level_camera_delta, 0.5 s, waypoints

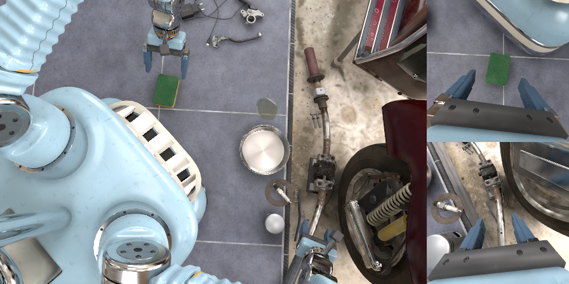R 301 1057 -136, 25 86 44, 92 -8 -37, 59. L -132 1005 326, -10 83 -55, -98 1 19, 94. Camera 1101, 0 99 11, 100 0 0

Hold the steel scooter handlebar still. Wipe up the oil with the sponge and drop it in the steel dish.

R499502501499500500497 L500501499501500501500
